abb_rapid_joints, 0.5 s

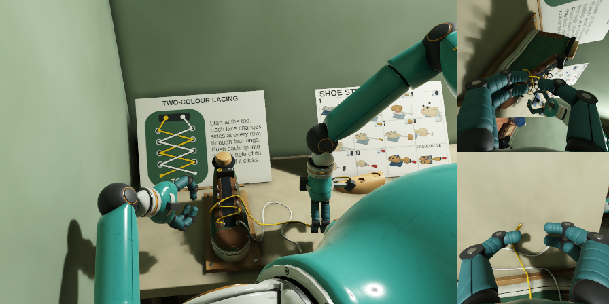R joints 115 60 -125 108 101 -48 -85, 437 -221 35, 0 -1 -100, -82 57 0, 32, tips 0 -25 129, 12 24 131, -12 24 131. L joints 43 20 -5 96 64 -76 147, 566 52 127, 37 -78 -50, 28 -42 86, 12, tips 0 15 130, 12 -14 131, -12 -14 130. Torso joints 471. Base. Camera -125 320 613, 79 -42 -44, -49 -87 -5
T_ROB_R: MoveAbsJ [114.7,59.6,-125.3,108.5,101.1,-47.7,-84.9], vmax, fine, tool0;
T_ROB_R: g_MoveTo 31.9;
T_ROB_R: Set_thumb [0.0,-25.2,129.2];
T_ROB_R: Set_index [11.5,23.7,130.7];
T_ROB_R: Set_middle [-11.5,23.9,130.6];
T_ROB_L: MoveAbsJ [43.2,19.9,-4.6,95.6,64.0,-75.7,147.4], vmax, fine, tool0;
T_ROB_L: g_MoveTo 12.5;
T_ROB_L: Set_thumb [0.0,15.3,129.7];
T_ROB_L: Set_index [11.5,-14.3,130.7];
T_ROB_L: Set_middle [-11.5,-14.1,130.4];
Set_torso [471.1];
Set_base [0.0,0.0,0.0];

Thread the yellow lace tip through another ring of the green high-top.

T_ROB_R: MoveAbsJ [112.5,58.3,-122.6,107.8,99.2,-48.1,-61.4], vmax, fine, tool0;
T_ROB_R: g_MoveTo 32.3;
T_ROB_R: Set_thumb [0.0,-25.4,129.2];
T_ROB_R: Set_index [11.5,23.4,130.8];
T_ROB_R: Set_middle [-11.5,23.9,130.8];
T_ROB_L: MoveAbsJ [43.2,19.9,-4.5,95.5,64.0,-75.7,147.3], vmax, fine, tool0;
T_ROB_L: Set_thumb [0.0,15.9,129.1];
T_ROB_L: Set_index [11.5,-14.4,130.6];
T_ROB_L: Set_middle [-11.5,-13.4,130.4];
Set_base [0.1,-0.1,0.0];
